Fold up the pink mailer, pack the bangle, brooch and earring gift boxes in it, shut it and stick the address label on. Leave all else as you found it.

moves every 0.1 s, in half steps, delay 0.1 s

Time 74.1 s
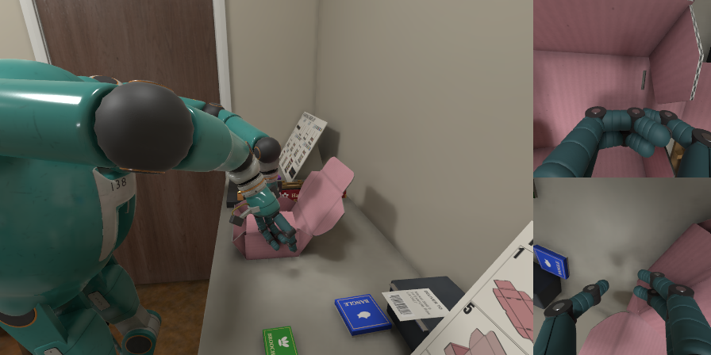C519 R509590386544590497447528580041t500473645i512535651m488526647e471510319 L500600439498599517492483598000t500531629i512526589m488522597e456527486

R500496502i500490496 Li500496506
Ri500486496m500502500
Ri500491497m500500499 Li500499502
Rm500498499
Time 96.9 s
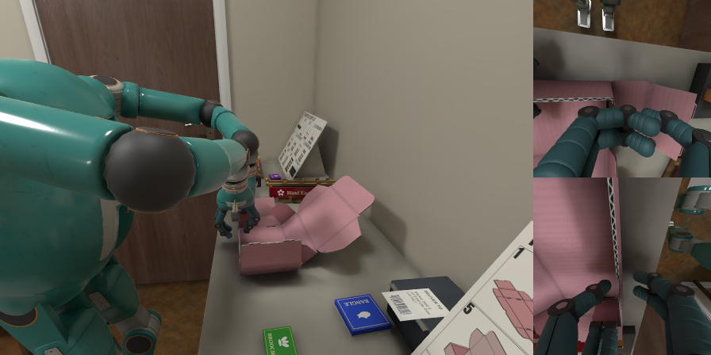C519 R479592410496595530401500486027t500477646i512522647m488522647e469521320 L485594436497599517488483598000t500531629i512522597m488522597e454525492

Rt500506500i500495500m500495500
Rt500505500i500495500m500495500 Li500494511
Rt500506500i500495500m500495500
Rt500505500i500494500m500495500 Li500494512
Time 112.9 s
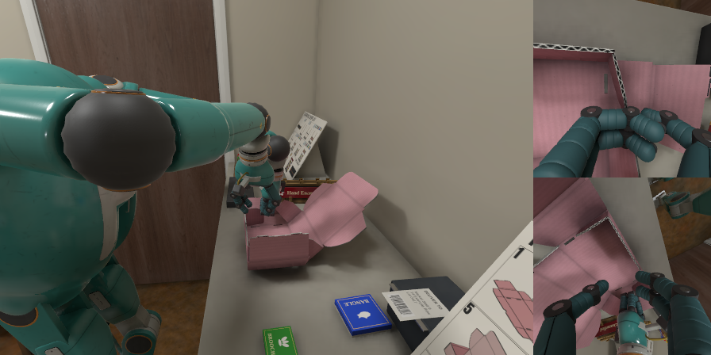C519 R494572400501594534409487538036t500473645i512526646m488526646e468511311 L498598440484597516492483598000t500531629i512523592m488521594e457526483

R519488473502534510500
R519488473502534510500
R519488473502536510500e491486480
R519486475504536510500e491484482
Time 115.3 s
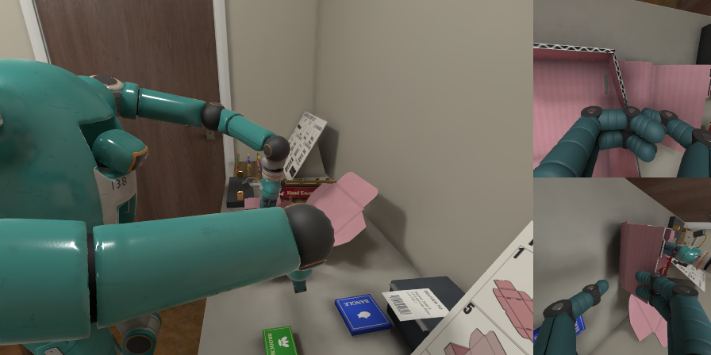C519 R511579359502566575482427565036t500473645i512526646m488526646e445526282 L498598440484597516492483598000t500531629i512523591m488521594e457526483

hold
hold
R500500502
hold
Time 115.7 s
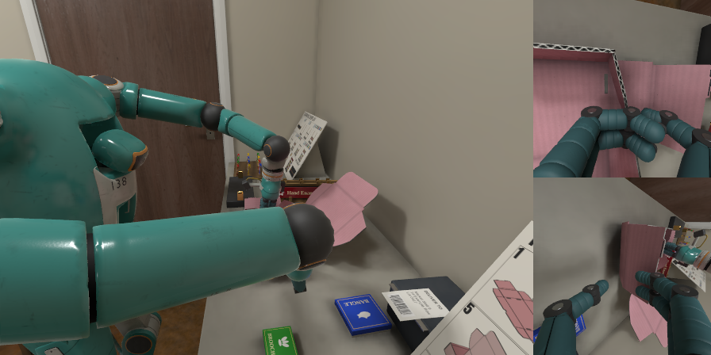C519 R511579359502567575482427566036t500473645i512526646m488526646e445525282 L498598440484597516492483598000t500531629i512523591m488521594e457526483

hold
R500500500
hold
R500496500
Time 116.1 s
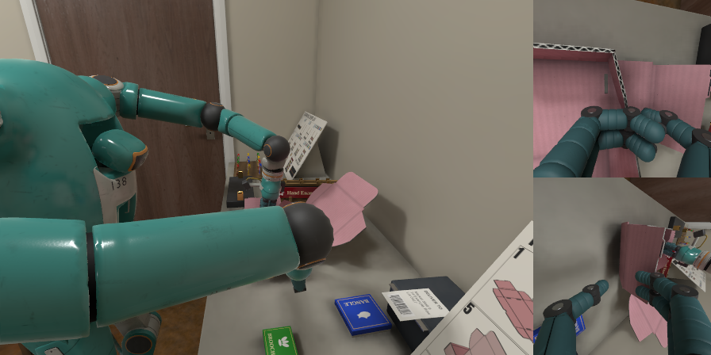C519 R511579359502567575482427566036t500473645i512526646m488526646e445525282 L498598440484597516492483598000t500531629i512523591m488521594e457526483

R498480502492500500500
R498460506482502499500e508450496
R497440514472504499500
R495430524466504496500
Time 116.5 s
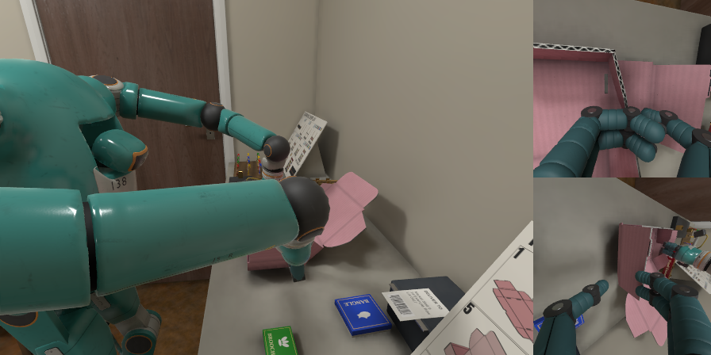C519 R511573360503573568482433572036t500473645i512526646m488526646e446520281 L498598440484597516492483598000t500531629i512523591m488521594e457526483

R492440542464504496500
R491456560464502496500
R490472574466498494500
R488484576470490493500
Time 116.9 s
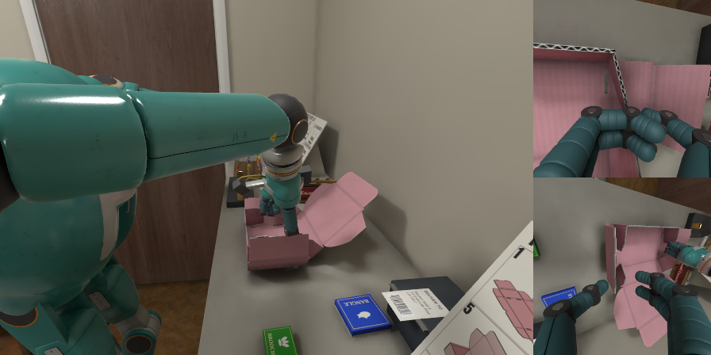C519 R509562370507588547482455587036t500473645i512526646m488526646e453507286 L498598440484597516492483598000t500531629i512523591m488521594e457526483

R483496565478480491500e539480554
R480506549488472489500e524490537
R480512537494466490500
R482514531496464490500
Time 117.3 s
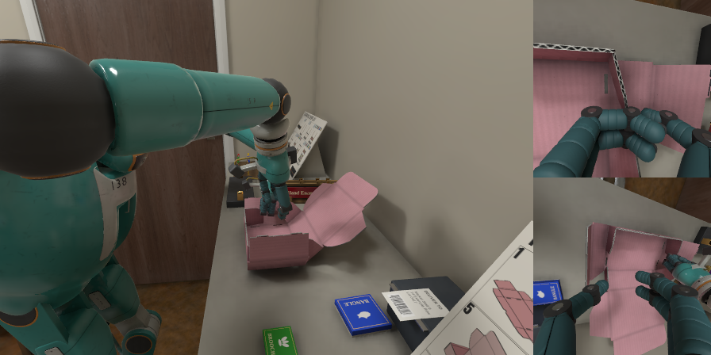C519 R505562383507593536464469588036t500473645i512526646m488526646e461503298 L498598440484597516492483598000t500531629i512523591m488521594e457526483

R483518529498464490500
R481516529498464490500
R481514527498466490500
R483516527498466492500
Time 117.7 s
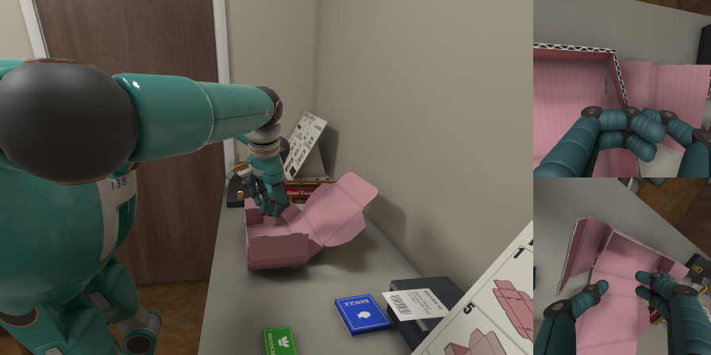C519 R501565389505593536439474575036t500473645i512526646m488526646e463505302 L498598440484597516492483598000t500531629i512523591m488521594e457526483

R483516527498466492500
R483516527498466490500
R481516527498464490500
R481516529498464492500
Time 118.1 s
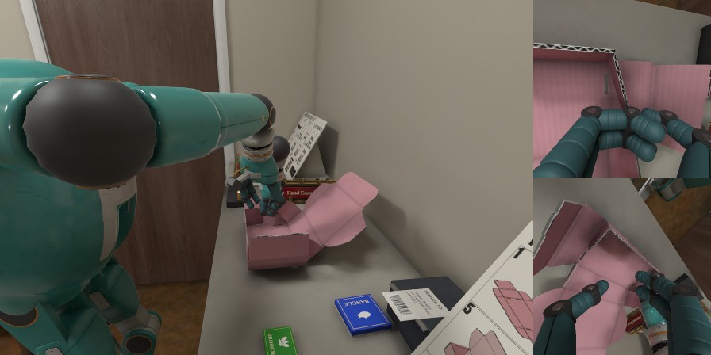C519 R496568395502594535420480557036t500473645i512526646m488526646e465508305 L498598440484597516492483598000t500531629i512523591m488521594e457526483

R483516527496466492500e511502523
R483516527496466490500e511500523
R481516529498466490500
R481514529498466490500
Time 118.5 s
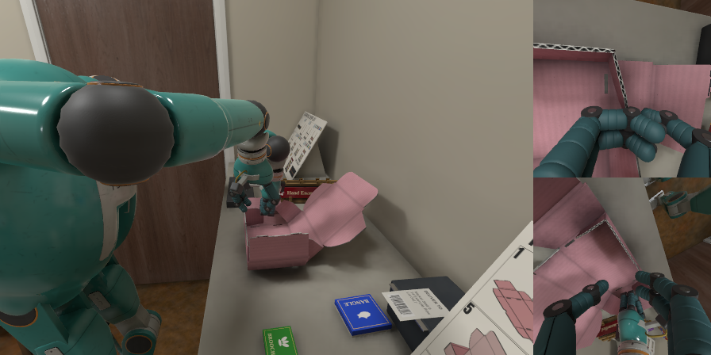C519 R492572401500594534407488534036t500473645i512526646m488526646e468509310 L498598440484597516492483598000t500531629i512523591m488521594e457526483

R483516527498464492500
R483516527498464492500
R481522527498466490500
R483530529498468490500
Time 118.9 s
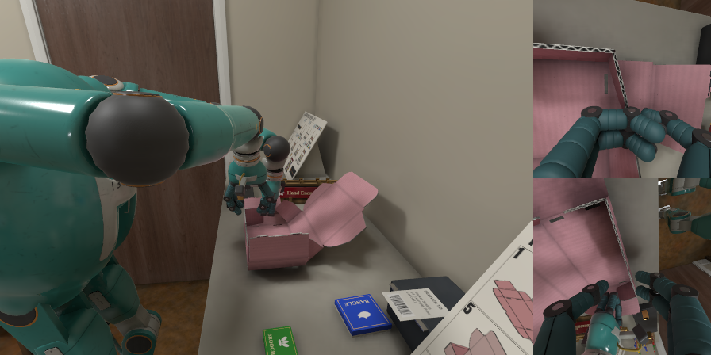C519 R488575407498595532400495508036t500473645i512526646m488526646e469512316 L498598440484597516492483598000t500531629i512523591m488521594e457526483

R485550529498472492500
R489568525498478494500
R493566516498488498500
R498550508500496498500e499522514
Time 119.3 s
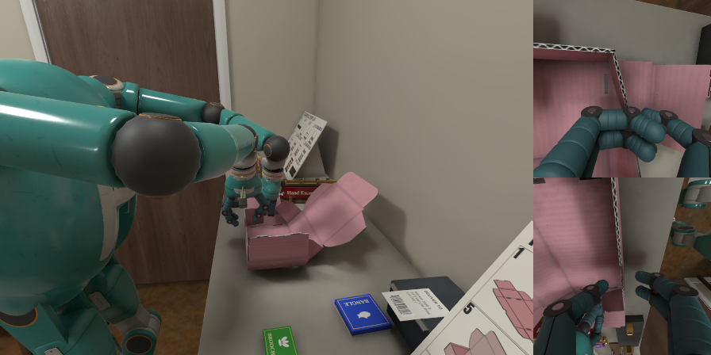C519 R484587413497595530401500489036t500473645i512526646m488526646e471518322 L498598440484597516492483598000t500531629i512523591m488521594e457526483

R500526502
hold
hold
hold
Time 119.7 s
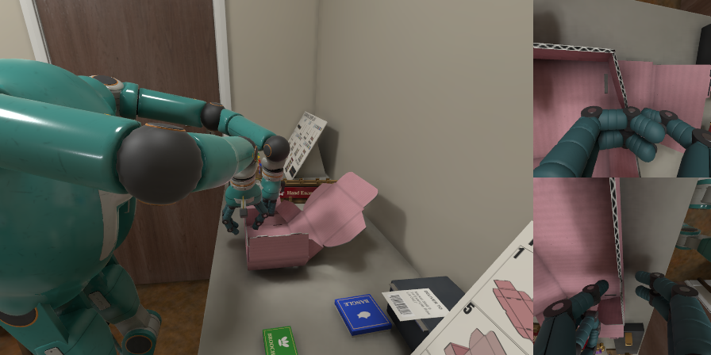C519 R484591413497595531401501488036t500473645i512526646m488526646e470520324 L498598440484597516492483598000t500531629i512523591m488521594e457526483

Rt500504500i500496500m500495500
hold
Rt500504500i500496500
Rt500504500i500496500m500495500
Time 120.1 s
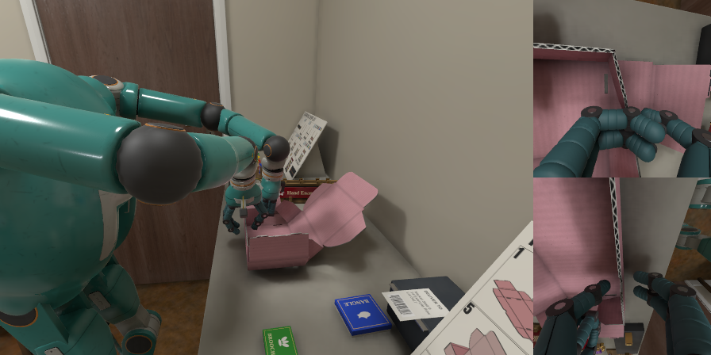C519 R484591413497595531401501488030t500476645i512523646m488522646e470520324 L498598440484597516492483598000t500531629i512523591m488521594e457526483

Rt500504500i500496500m500496500
Rt500504500i500496500m500496500
Rt500504500i500496500m500495500
Rt500504500i500496500
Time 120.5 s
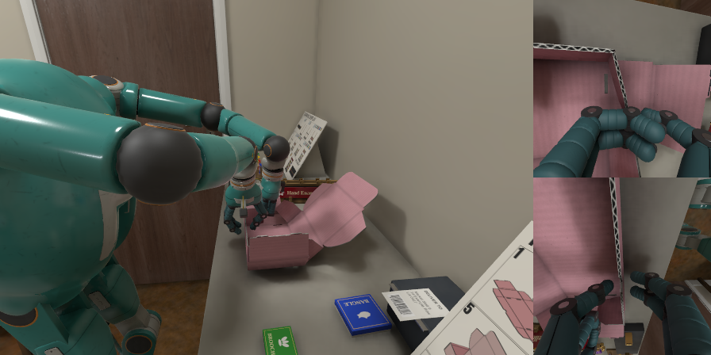C519 R484591413497595531401501488021t500480645i512519646m488518646e470520324 L498598440484597516492483598000t500531629i512523591m488521594e457526483

Rt500504500i500496500m500496500
Rt500504500i500496500m500495500
Rt500504500i500496500
Rt500504500i500496500m500495500
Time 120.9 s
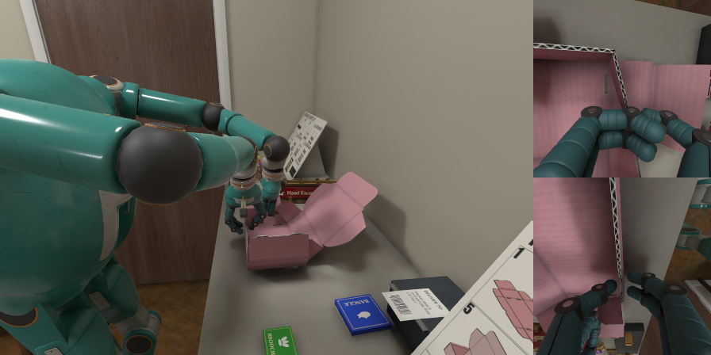C519 R484591413497595531401501488012t500485645i512514646m488513646e470520324 L498598440484597516492483598000t500531629i512523591m488521594e457526483

Rt500504500i500496500m500495500
Rt500504500i500496500m500495500
Rt500504500i500496500m500495500
Rt500504500i500496500m500499500
